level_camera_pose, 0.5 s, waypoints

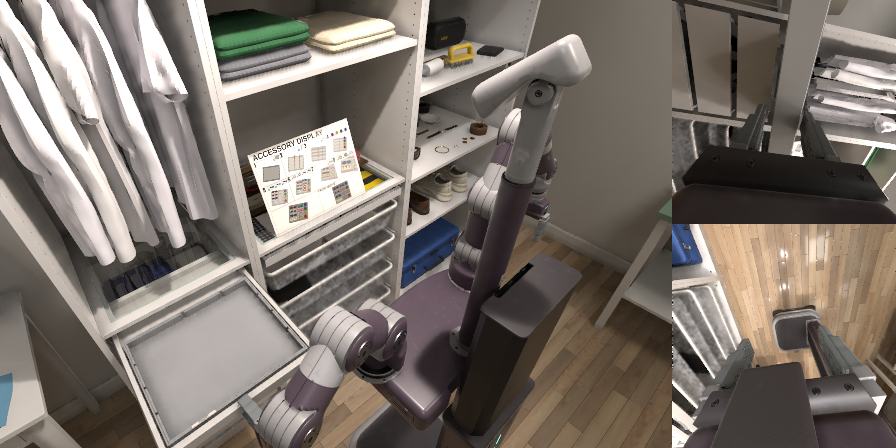R 553 803 944, 0 100 -1, 68 0 -73, 94. L -255 954 467, -70 1 72, 0 -100 1, 49. Base. Camera 959, -2 63 78, 100 4 0
R638701486500600499568500427094 L436739367430501572500400501049 B500500500

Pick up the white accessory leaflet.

L444729362442498581510401504049
